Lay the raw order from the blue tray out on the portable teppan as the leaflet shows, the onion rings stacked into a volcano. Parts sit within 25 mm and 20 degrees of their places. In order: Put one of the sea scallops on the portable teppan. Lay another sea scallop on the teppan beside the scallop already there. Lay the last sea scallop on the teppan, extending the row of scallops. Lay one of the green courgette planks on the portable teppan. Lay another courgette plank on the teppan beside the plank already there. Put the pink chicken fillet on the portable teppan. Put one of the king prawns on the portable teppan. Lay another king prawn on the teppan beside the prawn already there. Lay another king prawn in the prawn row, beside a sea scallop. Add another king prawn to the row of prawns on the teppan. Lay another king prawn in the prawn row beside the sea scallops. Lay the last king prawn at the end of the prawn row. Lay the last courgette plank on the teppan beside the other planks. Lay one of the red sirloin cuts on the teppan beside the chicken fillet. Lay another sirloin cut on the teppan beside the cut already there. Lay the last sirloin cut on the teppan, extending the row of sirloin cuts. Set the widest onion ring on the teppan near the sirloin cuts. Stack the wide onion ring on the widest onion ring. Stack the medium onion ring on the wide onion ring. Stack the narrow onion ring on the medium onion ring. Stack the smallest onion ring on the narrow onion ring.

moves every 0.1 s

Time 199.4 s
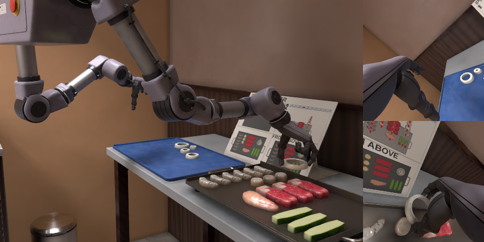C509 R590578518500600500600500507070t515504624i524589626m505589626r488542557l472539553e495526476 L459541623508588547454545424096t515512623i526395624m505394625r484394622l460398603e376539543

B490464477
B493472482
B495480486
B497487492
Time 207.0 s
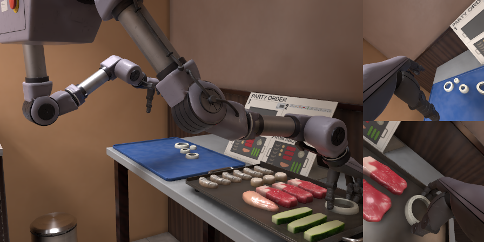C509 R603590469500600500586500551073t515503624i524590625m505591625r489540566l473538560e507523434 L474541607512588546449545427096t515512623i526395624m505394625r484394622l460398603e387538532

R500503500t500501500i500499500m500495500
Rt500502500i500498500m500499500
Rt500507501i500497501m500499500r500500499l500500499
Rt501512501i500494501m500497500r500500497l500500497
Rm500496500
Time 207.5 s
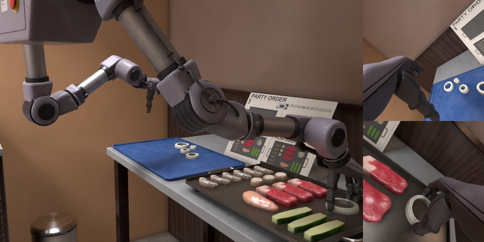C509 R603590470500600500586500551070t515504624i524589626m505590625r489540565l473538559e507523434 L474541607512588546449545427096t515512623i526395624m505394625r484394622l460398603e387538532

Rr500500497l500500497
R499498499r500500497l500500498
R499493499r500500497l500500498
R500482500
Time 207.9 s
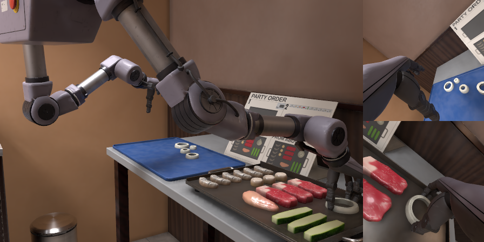C509 R603589469500600500586500551069t515505625i524588626m505589625r489540561l473538555e507523433 L474541607511588546449545427096t515512623i526395624m505394625r484394622l460398603e387539532

R501474500r500501497l500500498
R501481500
R500493500r500501497l500501498
hold
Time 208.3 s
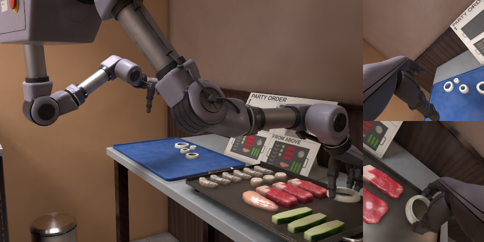C509 R603582469500600500586500551068t515505625i524588626m505589625r488541558l473538553e506523430 L474541607512588546449545427096t515512623i526395624m505394625r484394622l460398603e387539532

hold
R501493497r500501499l500501498
R502489494
R504496488
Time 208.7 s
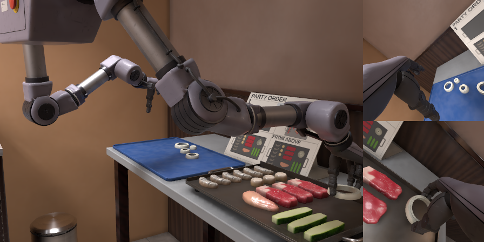C509 R603579468500600500586500551068t515505625i524588626m505589625r488542556l472539551e507522428 L474541607512588546449545427096t515512623i526395624m505394625r484394622l460398603e387538532

R504508485
R503515489
R501518495
R500517500
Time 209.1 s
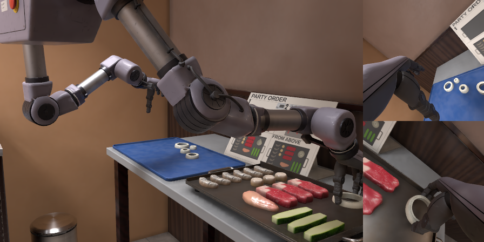C509 R605584464500600500586500551068t515505625i524588626m505589625r488542556l472539551e508522428 L474541607512588546449545427096t515512623i526395624m505394625r484394622l460398603e387538532

R500516500
R500512500
R500508500t500506500i500496500m500497500l500501500
R500504500t500502500i500499500m500499500
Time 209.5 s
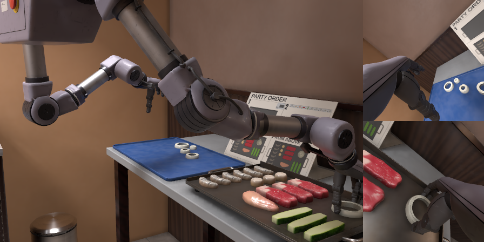C509 R604590464500600500586500551068t515505625i524588626m505589625r488542556l472540551e508522431 L474541607512588546449545427096t515512623i526395624m505394625r484394622l460398603e387538532

R500502500t500499500i500501500m500501500l500499500
R500502500l500499500
R500500500t500499500i500501500m500501500
R500489500i500501500m500501500
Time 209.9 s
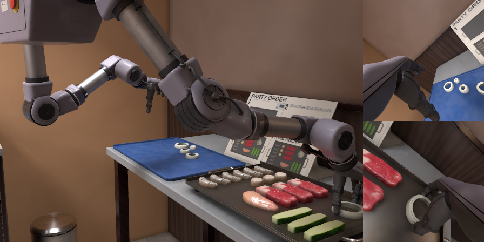C509 R605590464500600500586500551072t515503625i524589626m505590625r488542556l472539551e508522431 L474541607512588546449545427096t515512623i526395624m505394625r484394622l460398603e387538532

R500477500t500497500i500503500m500503500
R500471500t500495500i501506500m500506500r500499503l500499502
R500473500r500499505l500499504
R500483500r500498506l500499506
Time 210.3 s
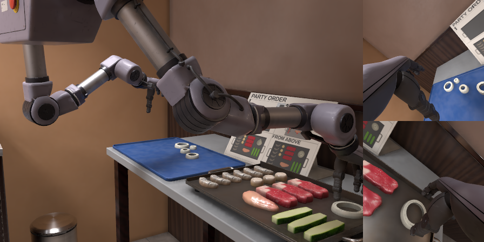C509 R604580464500600500586500551082t514499625i525595626m505595625r488541559l473538553e507521426 L474541607512588546449545427096t515512623i526395624m505394625r484394622l460398603e387538532

Rt501499500r500499506l500499505
Ri500501500l500500504
Rt500499500r500500503
Rl500500502
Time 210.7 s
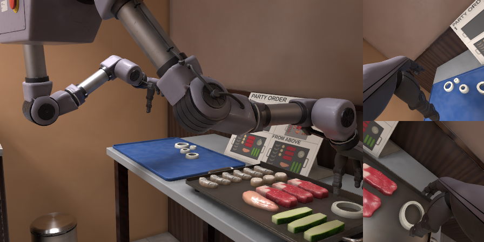C509 R604578464500600500586500551084t515497625i525596626m505596625r489540565l473538558e508521425 L474541607512588546449545427096t515512623i526395624m505394625r484394622l460398603e387538532

B501505502
B503513507
B505523512
B507532517
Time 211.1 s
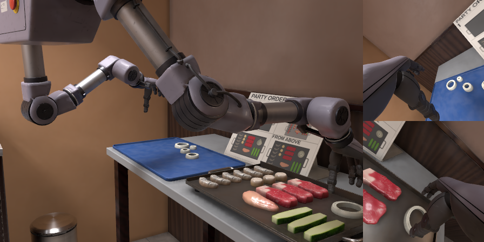C509 R603578472500600500585500552085t515497625i525596626m505596625r489540566l473537560e506521431 L469541612511588547451545426096t515512623i526395624m505394625r484394622l460398603e383539536

B508540521
B510548526
B511555529
B512560532
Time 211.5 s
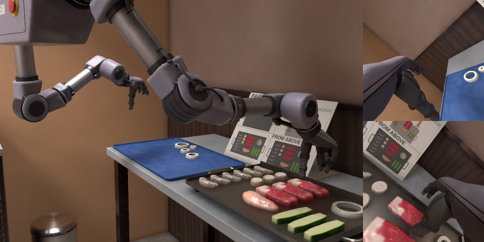C509 R593578503500600500581500558085t515497625i525596626m505596625r489540566l473537560e500521456 L449541634507588547456545422096t515512623i526395624m505394625r484394622l460398603e369539551

B512564533
B513566535
B513568536
B513569537
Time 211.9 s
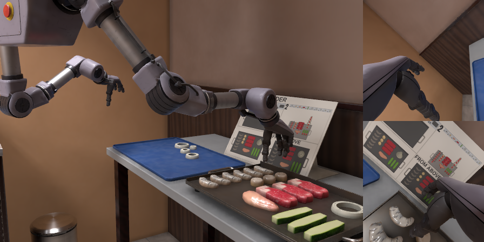C509 R575578546500600500575500566085t515497625i525596626m505596625r489540566l473537560e487521489 L419541661502588548464545418096t515512623i526395624m505394625r484394622l460398603e347538570

B513569537
B512566535
B512563533
B511557530
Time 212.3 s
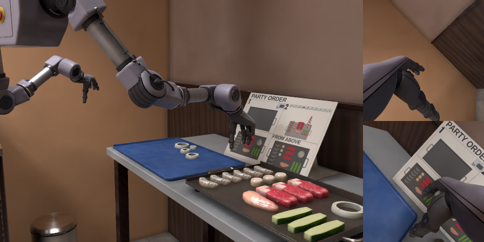C509 R551578587500600500567500574085t515497625i525596626m505596625r489540566l473537560e471521521 L385541686497588548473545415096t515512623i526395624m505394625r484394622l460398603e323538588

B510551527
B509542522
B508534518
B506526514
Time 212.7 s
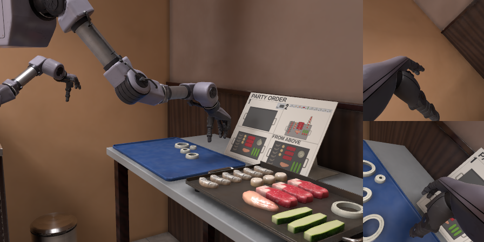C509 R534578613500600500562500578085t515497625i525596626m505596625r489540566l473537560e458521542 L361541700494588547479545413096t515512623i526395624m505394625r484394622l460398603e306538598

B504518510
hold
hold
hold
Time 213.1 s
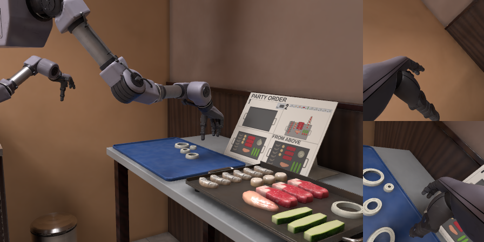C509 R530578620500600500561500579085t515497625i525596626m505596625r489540566l473537560e455521547 L355541703493588547481545413096t515512623i526395624m505394625r484394622l460398603e302538600

hold
hold
hold
hold
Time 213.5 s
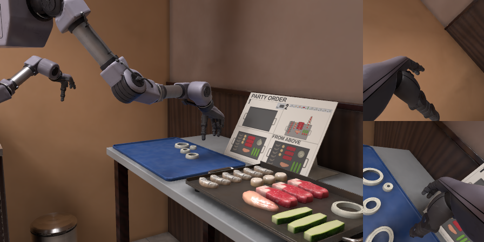C509 R530578619500600500561500579085t515497625i525596626m505596625r489540566l473537560e455521547 L355541703493588547481545413096t515512623i526395624m505394625r484394622l460398603e302538600

R492497508500504500500t500502500i500498500m500497500
R484494517500509500500t500504500i500496500m500495500
R475495526500513500500t500504500
R470497532500516500500t500499500i500501500m500499500
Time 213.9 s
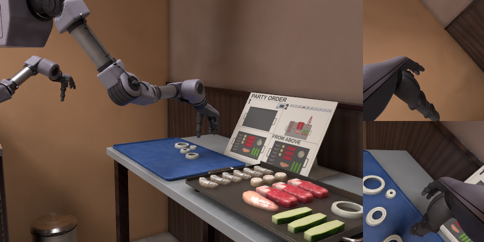C509 R524576626500600500569500572077t515500625i525593626m505592625r489540566l473537560e449524551 L355541703493588547481545413096t515512623i526395624m505394625r484394622l460398603e302539600

R467500536500518500500t500504500i500499500m500498500r500500499l500500499
R465502537500519500500t500501500i500499500m500499500r500500501l500500499
R466507536500520500500t500501500i500501500l500501500
R470512531500519500500t500504500i500498500m500497500r500500499l500500499
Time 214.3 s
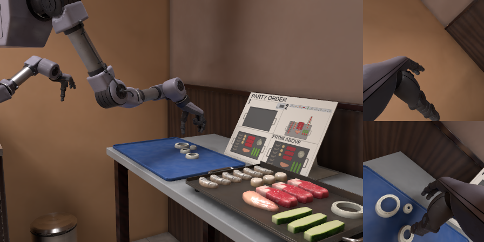C509 R509577641499600500587500550075t515502625i525593626m505591625r489540566l473538559e435529567 L355541703493588547481545413096t515512623i526395624m505394625r484394622l460398603e302539600

R477520525499518499500t500501500i500498500m500501500r500500499l500500501
R483526519499516499500t500503500i500499500m500499500l500499500
R490527511500511500500t500498500i500499500m500502500r500500501l500500501
R495525505500506500500
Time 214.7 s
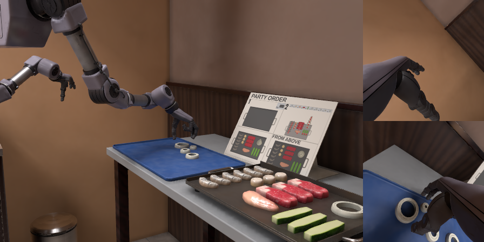C509 R502587650500600500596500529072t515504625i525592626m505590625r489540565l473537559e428527579 L355541703493588547481545413096t515512623i526395624m505394625r484394622l460398603e302539600

R498516501500503500500
hold
hold
hold
hold
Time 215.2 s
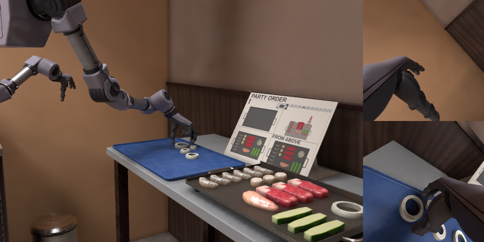C509 R501591650500600500596500527074t515502625i525591626m505591625r489540566l473538560e427527581 L355541703493588547481545413096t515512623i526395624m505394625r484394622l460398603e302538600

hold
R501500500
hold
R501500500
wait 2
R498503508
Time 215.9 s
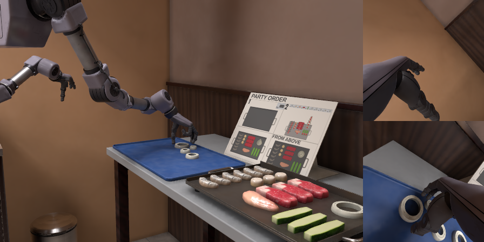C509 R501591650500600500596500527074t515502625i525591626m505591625r489540566l473538560e428527581 L355541703493588547481545413096t515512623i526395624m505394625r484394622l460398603e302538600

R495506516m500498500
R495508514t500503500i500496500m500495500
R498509505
R501508499t500503500i500496500m500495500
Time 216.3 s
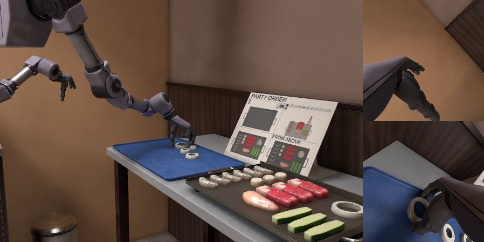C509 R500595654500600500596501527068t515505625i524587626m505587625r489540566l473538560e428524586 L355541703493588547481545413096t515512623i526395624m505394625r484394622l460398603e302538600

R501506499t500503500i500496500m500495500
Rt500503500i500496500m500495500
Rt500503500i500496500m500495500
Rt500498500i500496500m500500499
Ri500496500m500501500
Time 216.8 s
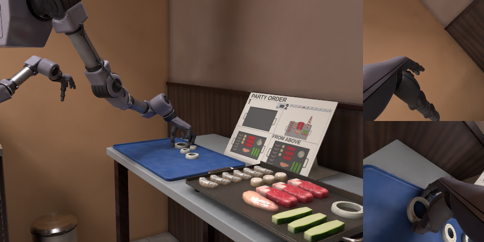C509 R500596654500600500596500527062t515505625i524583626m505583625r489540566l473538560e428523586 L355541703493588547481545413096t515512623i526395624m505394625r484394622l460398603e302538600

Rt500501500i500500499m500499500
Rt500508500i500499500m500496500r500500498l500500498
R500497500t501510500r500500497
R500492500t501508500i500497500m500496499l500500497
